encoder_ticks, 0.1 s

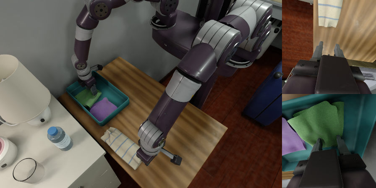R joints 23 60 31 65 -1 25 -22, 466 -358 22, -1 0 -100, 0 -100 0, 50. L joints -3 50 27 62 1 41 -88, 549 160 132, -1 -1 -100, -100 0 1, 40. Torso joints 812. Base. Camera 706 275 790, -43 -42 -80, -68 73 -2
2305,2727,2401,2785,2038,2329,1798,50,2013,2620,2353,2754,2056,2515,1052,40,812,0,0,2048

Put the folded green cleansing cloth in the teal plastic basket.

2305,2718,2402,2791,2038,2331,1799,50,2013,2619,2353,2754,2056,2515,1052,40,812,0,0,2048
